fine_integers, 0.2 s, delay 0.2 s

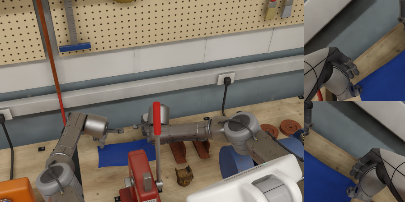R 824 8 46, -5 4 -100, 100 -3 -5, 27, tips 15 29 134, 25 73 135, 7 72 135, -11 73 131. L 842 196 43, 0 3 -100, -100 7 0, 25, tips 15 -30 134, 25 -71 136, 7 -72 135, -11 -72 131. Camera -197 246 1185, 72 -18 -67, -24 -97 0
82438,816,4644,-22148,-21422,132,2728,1498,2884,13422,2473,7255,13510,663,7210,13509,-1148,7270,13130,84204,19604,4317,-21278,22795,389,2533,1518,-2998,13407,2486,-7130,13573,676,-7171,13545,-1122,-7186,13144

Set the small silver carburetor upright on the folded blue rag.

80171,761,8007,-19504,-23805,476,5839,1211,1249,13424,2474,8954,13514,665,8961,13512,-1151,8925,13135,83220,20564,7856,-21253,22760,274,2572,1545,-2963,13410,2484,-7149,13572,673,-7188,13543,-1120,-7203,13141
